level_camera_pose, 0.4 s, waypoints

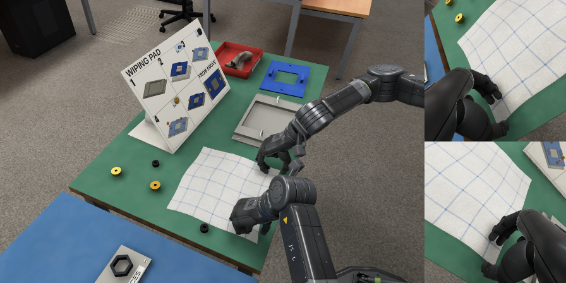R 192 693 573, 19 98 -8, -91 21 36, 35, tips 15 22 125, 24 72 125, 6 72 125, -10 40 66, -21 39 60. L 109 692 380, 19 98 -8, 87 -20 -45, 35, tips 15 -22 125, 24 -72 125, 6 -71 125, -10 -40 66, -22 -39 60. Base. Camera 720, 0 71 71, 100 0 0
R548673393519598492409521536035t500500500i500500500m500500500r500500500l500500500 L527673345519598492587480455035t500500500i500500500m500500500r500500500l500500500 B500500500

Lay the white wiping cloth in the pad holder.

R548676393519598492409521536035t500500499 L527675345519598492587480455035r500500499l501500499
